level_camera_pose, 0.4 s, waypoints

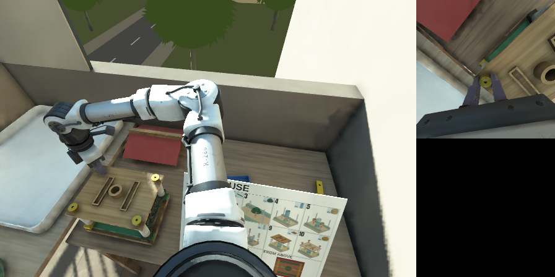R -371 547 376, 0 100 0, 74 0 -67, 25. Base. Camera 718, 0 73 68, 100 0 0
R407637344500600500574500433025 B500500500

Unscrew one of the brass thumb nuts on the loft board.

R407637344499600500596501527013
